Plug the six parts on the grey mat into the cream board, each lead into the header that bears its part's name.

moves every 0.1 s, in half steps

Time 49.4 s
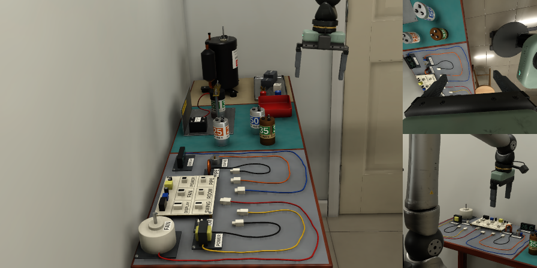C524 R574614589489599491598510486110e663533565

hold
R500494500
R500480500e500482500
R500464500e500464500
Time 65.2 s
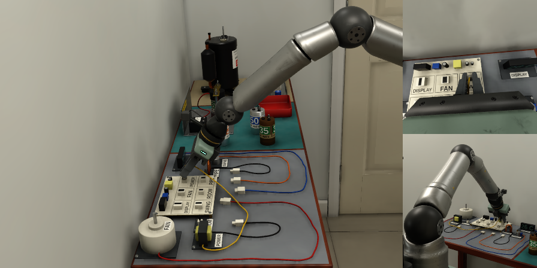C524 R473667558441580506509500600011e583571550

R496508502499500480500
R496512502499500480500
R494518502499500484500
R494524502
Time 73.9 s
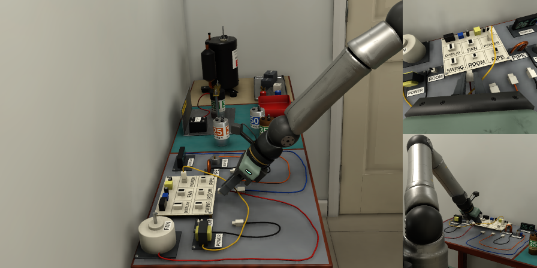C524 R499665532436576514528506596016e604560517

R470444511445536468500
R470460509441538465500e458490594
R466472511439540465500
R466480511439538465500
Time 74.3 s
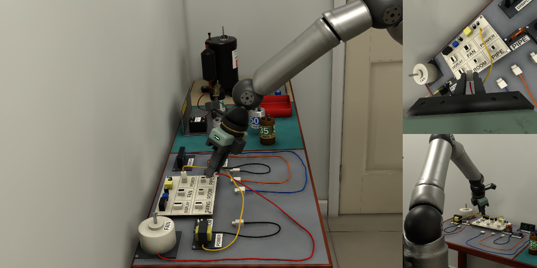C524 R492655534458591493559532574016e595557537

R463486514439538465500
R461492514439540465500
R461500512439540465500
R463506514439540465500
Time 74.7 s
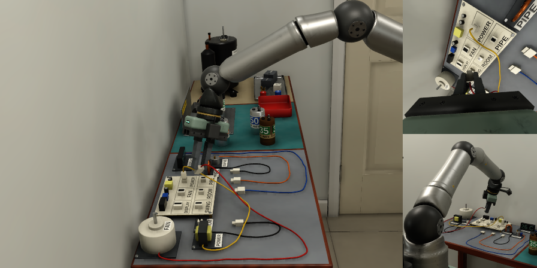C524 R484652537476589462586538535016e583569554

R463514516439540465500
R463520516443538468500
R463534514455530474500
R465544513469520483500
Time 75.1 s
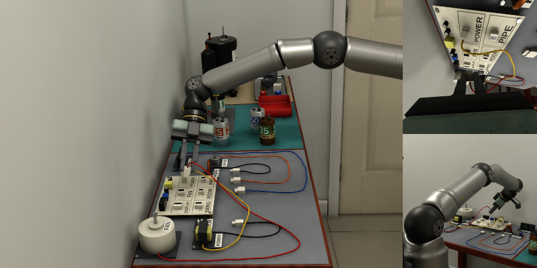C524 R476656540482573434597522498016e574591569

R476544509484512491500
R486534503
R494522500
R498518500
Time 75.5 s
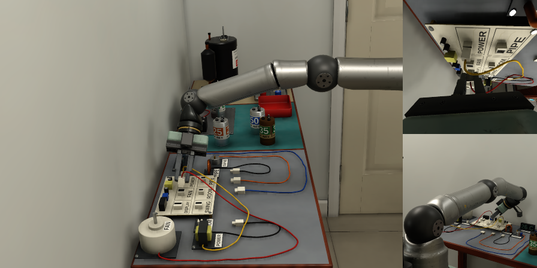C524 R473664541481569430598518491016e572606572

R500508500
hold
hold
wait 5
R500504502
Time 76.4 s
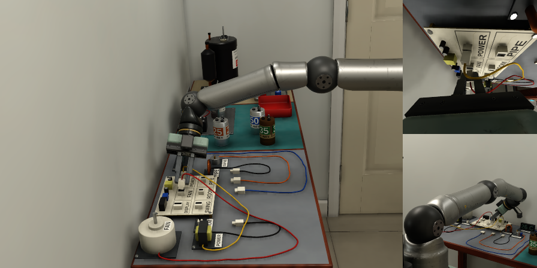C524 R472665541481569430598518491016e572606572

R502508502
R502510502
R500512500
R498516498
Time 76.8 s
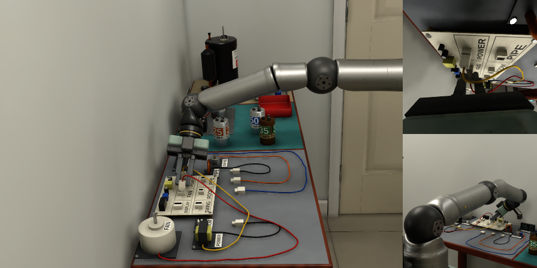C524 R473667542481569430598518491016e572607572

R500520496
R500526494
R498530492
hold
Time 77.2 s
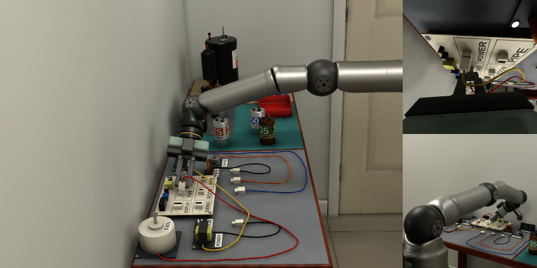C524 R472668542480568430598519491016e572609572

R500528492502500498500
R500520494
R500514496
R500512496
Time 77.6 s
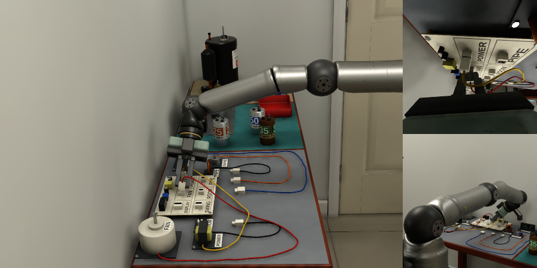C524 R472668542480568430598519491016e572608572

hold
hold
R500506498
R500502500502500498516
R500500500
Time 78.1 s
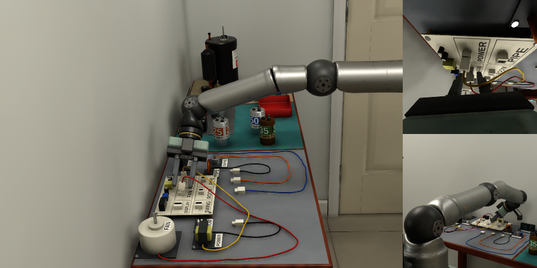C524 R472668542481569430598518491032e572608572

hold
hold
hold
hold
R500500502512488511500
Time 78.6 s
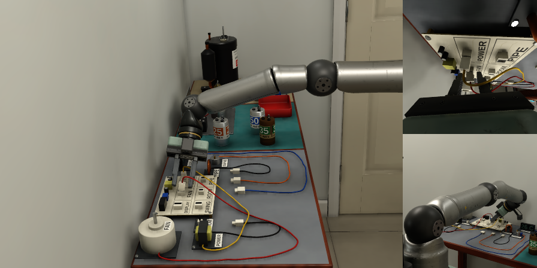C524 R472668542481570431598519492032e572608572

R500498502527474519500
R498496498539466526500
R498498498547460532500
R498496500551456534500
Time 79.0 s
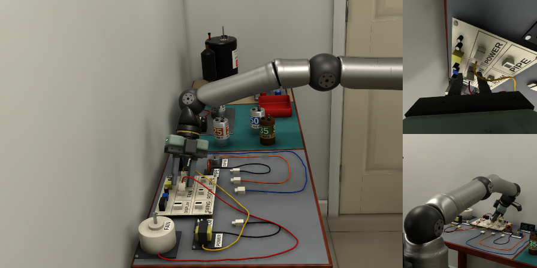C524 R472667542481584450589537527032e572603566

R498496502553456534500
R498498502551456532500
R498496500551456532500
R496500500551458534500
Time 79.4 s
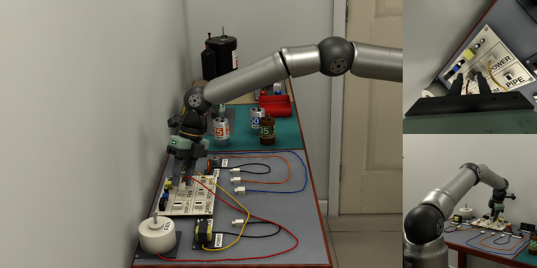C524 R471667542470592476562538568032e575589554

R498500498551458534500
R498500500553456534500e529454435
R498500498551456534497
R500502498545462530500
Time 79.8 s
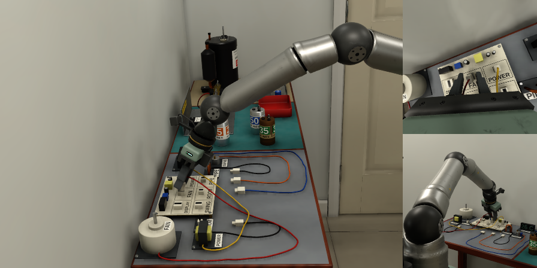C524 R471667542451587498527518595029e581578542

R500502500539468526495
R498502496531474519500
R498500498521482515500
hold
